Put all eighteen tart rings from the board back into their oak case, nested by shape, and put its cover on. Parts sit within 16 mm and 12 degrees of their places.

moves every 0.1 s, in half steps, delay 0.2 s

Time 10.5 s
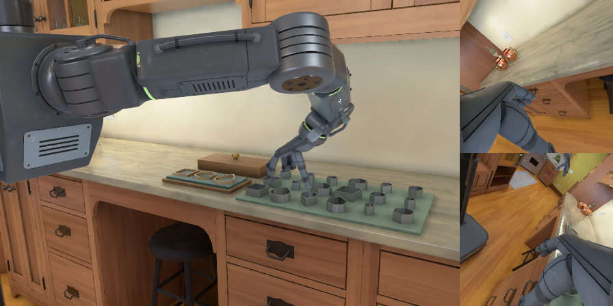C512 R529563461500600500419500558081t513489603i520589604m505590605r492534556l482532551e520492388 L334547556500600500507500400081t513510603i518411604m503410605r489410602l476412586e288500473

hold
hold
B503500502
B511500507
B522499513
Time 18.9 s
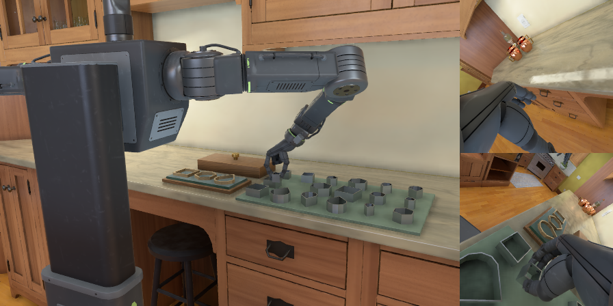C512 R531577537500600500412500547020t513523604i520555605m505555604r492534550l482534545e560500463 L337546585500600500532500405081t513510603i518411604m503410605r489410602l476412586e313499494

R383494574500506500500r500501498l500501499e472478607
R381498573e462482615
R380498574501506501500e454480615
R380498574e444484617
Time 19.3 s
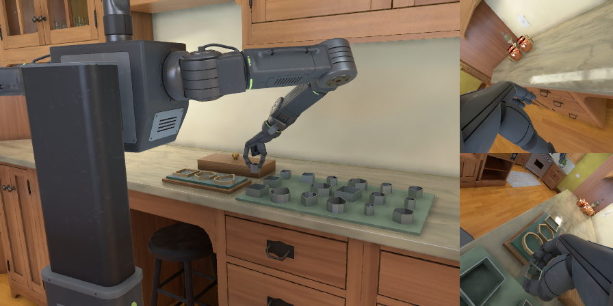C512 R514574549501600499413501549020t513523604i520555605m505555604r492534549l482534543e557495478 L337547586500600500532500405081t513510603i518411604m503410605r489410602l476412586e312500494

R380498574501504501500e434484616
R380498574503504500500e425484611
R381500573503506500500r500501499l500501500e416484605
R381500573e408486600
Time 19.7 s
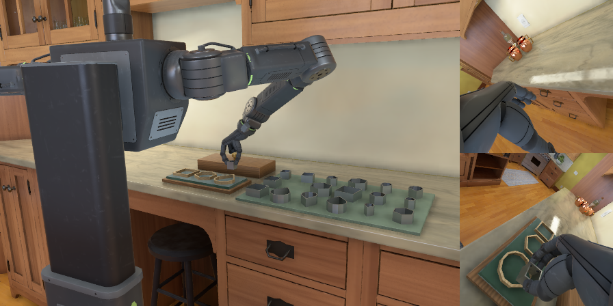C512 R495574561501600499414501551020t513523604i520555605m505555604r492534548l482534543e549492497 L336547585500600500532500405081t513510603i518411604m503410605r489410602l476412586e313499494

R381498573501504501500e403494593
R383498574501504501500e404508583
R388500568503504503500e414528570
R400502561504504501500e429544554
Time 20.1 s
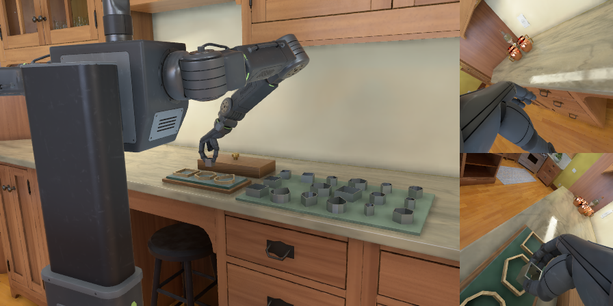C512 R478574572501600499415501553020t513523604i520555605m505555604r492535547l482535543e535490514 L336547586500600500532500405081t513510603i518411604m503410605r489410602l476412586e313500494

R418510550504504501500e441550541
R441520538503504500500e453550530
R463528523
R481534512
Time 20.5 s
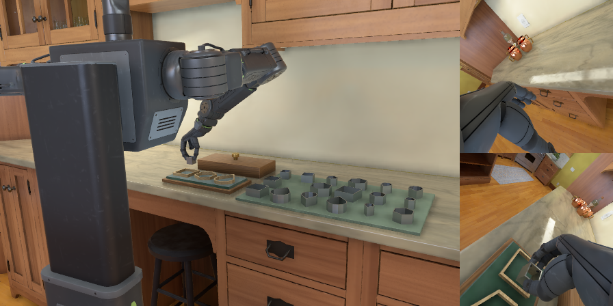C512 R459574584501600500416501555020t513523604i520555605m505555604r492535547l482535543e523495524 L336547586500600500532500405081t513510603i518411604m503410605r489410602l476412586e313500494

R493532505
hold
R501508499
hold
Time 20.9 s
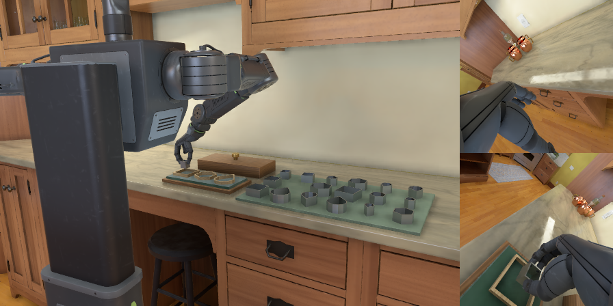C512 R454579588501600500417501556020t513523604i520555605m505555604r492535547l482535543e518501527 L336547586500600500532500405081t513510603i518411604m503410605r489410602l476412586e313500493

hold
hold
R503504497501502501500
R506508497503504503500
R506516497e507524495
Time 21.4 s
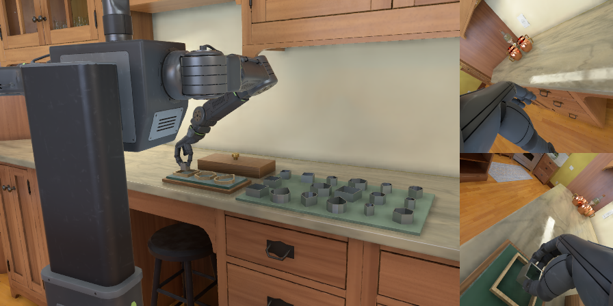C512 R454581588501600500417500556020t513523604i520555605m505555604r492535547l482535543e518502527 L336547586500600500532500405081t513510603i518411604m503410605r489410602l476412586e313500493

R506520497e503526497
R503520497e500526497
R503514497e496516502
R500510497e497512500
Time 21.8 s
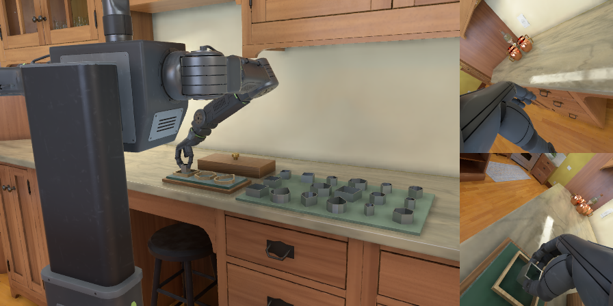C512 R455583588500600501418499557020t513523604i520555605m505555604r492535547l482535543e519505526 L336547586500600500532500405081t513510603i518411604m503410605r489410602l476412586e313500494

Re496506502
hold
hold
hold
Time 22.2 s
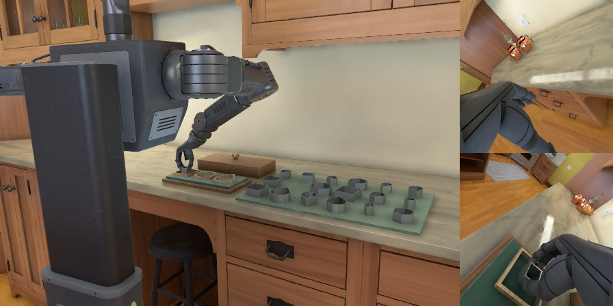C512 R455585588500600501418499557020t513523604i520555605m505555604r492535547l482535543e518507526 L336547586500600500532500405081t513510603i518411604m503410605r489410602l476412586e313499494

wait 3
R503498497
hold
hold
Rt500511497i499493498m500495498
R501500496t500501500i500499500m500499500
Rt500499500i500501500m500501500
Rt500499500i500502500m500502500
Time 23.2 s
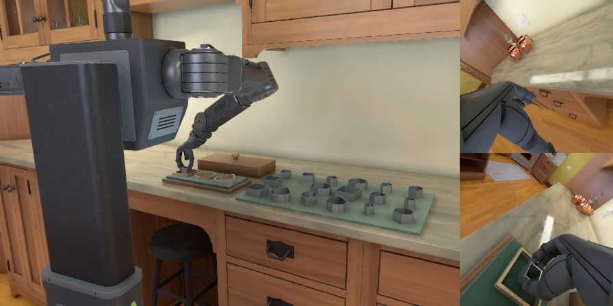C512 R455585588500600501418499557020t513522604i520555605m505555604r492535547l482535543e518507526 L336547586500600500532500405081t513510603i518411604m503410605r489410602l476412586e313499494

Rt500499500i500503500m500502500
Rt500498500i500503500m500503500
Rt500495500i500505500m500505500r500500502l500498502
Rt500496500r500499503l500499502
Rr500499506l501498505
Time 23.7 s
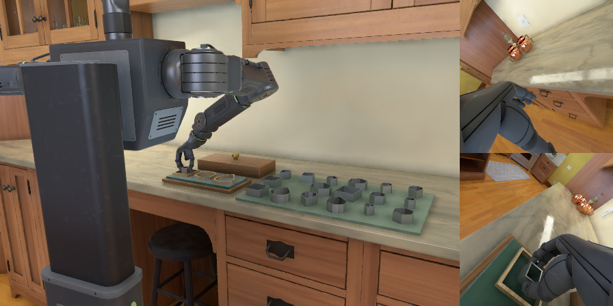C512 R455585588500600501418499557026t513520604i521558605m505558605r492535547l482535543e519507526 L336547586500600500532500405081t513510603i518411604m503410605r489410602l476412586e313499494

Rl500499503
hold
R501496499i499501500r500500502l500500501
R503484497r500500503l501500503
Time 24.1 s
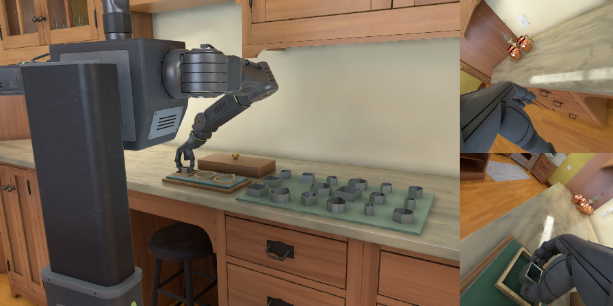C512 R455585588500600501418499557033t512516604i521562605m505562605r492534552l482533547e519507526 L336547586500600500532500405081t513510603i518411604m503410605r489410602l476412586e313499494

R503462497499502499500
R525450493499512499500t500494500i500506500m500506500e528468488
R565452489499530499500e554468471
R603466483499548499500e573466456
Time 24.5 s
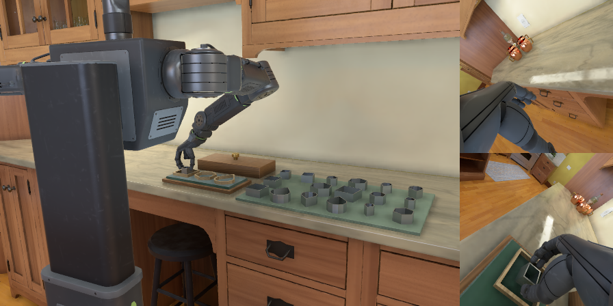C512 R455583588500600501418499557034t512516604i520563605m505562605r492534555l482533550e519505526 L336547586500600500532500405081t513510603i518411604m503410605r489410602l476412586e313499494

R627480481499558501500e577466449
R636492479499564501500 Le500500503
R636498479499566501500
R639500479500566500500
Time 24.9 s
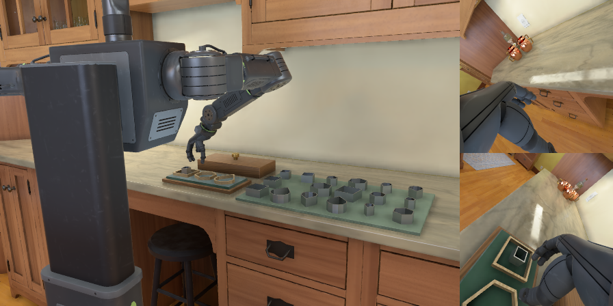C512 R469577586501600500432500574045t512510604i520568605m505568605r492534556l482533550e529499520 L336547586501600500532500405081t513510603i518411604m503410605r489410602l476412586e313500494

R638498480500566500500
R639500479500566500500
R642500479500566500500e552512431
R642500479501566499500e544510437
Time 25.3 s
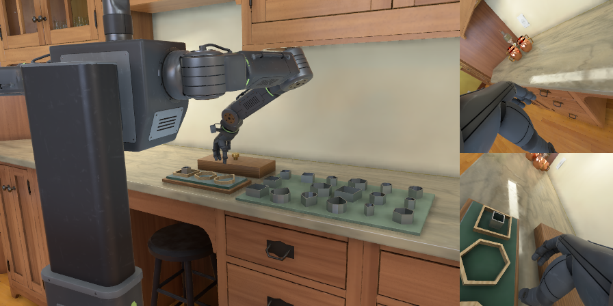C512 R491577583500600500463500593046t512510604i520568605m505568605r492534556l482533550e541499509 L336547586501600500532500405081t513510603i518411604m503410605r489410602l476412586e313500494

R642500479501568499500e537508442
R639504479499566499500e532510445
R639508479499562499500e525508455
R634516479499556499500
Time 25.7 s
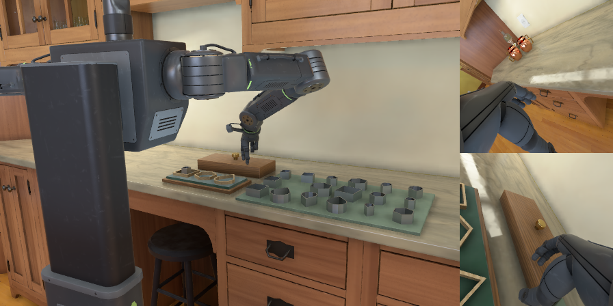C512 R514577580500600500500500600046t512510604i520568605m505568605r492534556l482533550e549501498 L336547585501600500532500405081t513510603i518411604m503410605r489410602l476412586e313500494

R622522482501548499500
R601522485501536499500
R575520487500526500500
R549514491499516499500
